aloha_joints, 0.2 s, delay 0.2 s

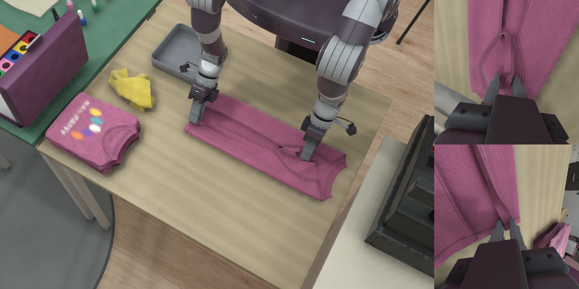R joints -6 38 79 79 4 -50 -88, 370 -168 28, 56 1 -83, 83 1 56, 17. L joints 2 48 54 106 0 -50 -90, 306 194 35, 35 0 -94, -94 -2 -35, 29. Torso joints 837. Base. Camera 1016 298 1300, -41 -25 -88, -51 86 0
[0.027, 0.843, 0.947, 1.854, -0.006, -0.865, -1.573, 0.31, -0.102, 0.664, 1.374, 1.377, 0.063, -0.874, -1.535, 0.18, 0.837, 0.000, 0.000, 0.000]

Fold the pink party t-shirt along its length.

[0.019, 0.822, 0.823, 1.859, 0.004, -0.540, -1.574, 0.47, -0.087, 0.621, 1.193, 1.433, 0.063, -0.418, -1.549, 0.46, 0.837, 0.000, 0.000, 0.000]
